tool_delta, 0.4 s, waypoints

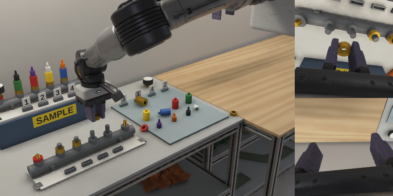R 310 371 1535, 0 100 0, -66 0 -75, 94. L -162 542 991, 0 100 0, -78 0 -63, 23. Base. Camera 1428, 0 44 90, 100 1 0

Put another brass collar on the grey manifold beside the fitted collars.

R500499500 L505520527500500500477 B500500500
